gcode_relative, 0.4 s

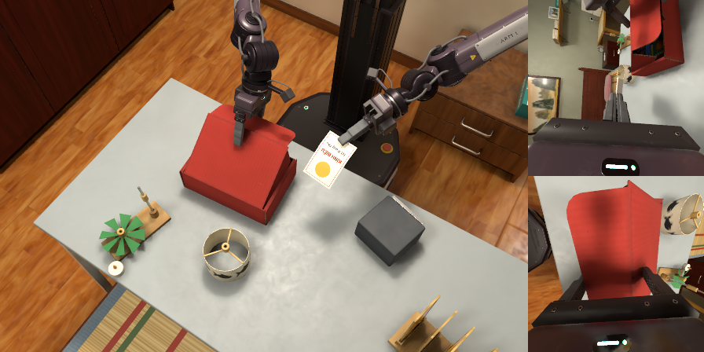R 514 -37 139, 38 4 -93, 92 9 38, 96. L 465 200 226, 85 -40 -33, -34 4 -94, 0. Base. Camera 1103 429 1205, -41 -29 -87, -55 83 -2

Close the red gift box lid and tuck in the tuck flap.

T1 G91 G1 X-34.9 Y1.8 Z5.5 A-0.1 B2.4 C-3.1 S91.0
T2 G91 G1 X0.0 Y0.0 Z0.0 A0.0 B0.0 C0.0 S0.1
